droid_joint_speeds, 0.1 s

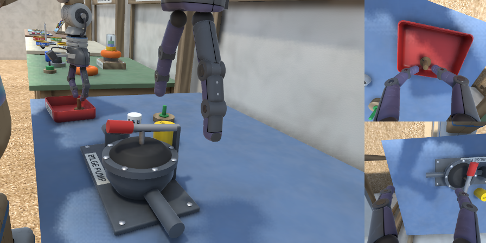R joints 150 28 -117 113 -73 46 80, 334 -225 221, 0 0 -100, 0 100 0, 126, tips 0 -74 146, 0 74 147. L joints 140 68 -130 140 -81 14 91, 258 383 61, 0 0 -100, -40 92 0, 26, tips 0 22 146, 0 -21 146. Torso joints 414. Base. Camera 210 -495 305, 40 85 -34, 91 -39 10

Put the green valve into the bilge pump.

[0.00, 0.00, 0.00, -0.01, 0.00, 0.00, -0.01, 0.00, 0.000, 0.000, 0.000, 0.000, 0.000, 0.000, 0.08, -0.31, 0.21, -0.30, -0.02, 0.37, 0.06, 0.80, 0.000, 0.000, 0.000, 0.000, 0.000, 0.000, 0.000, 0.000, 0.000, 0.00]
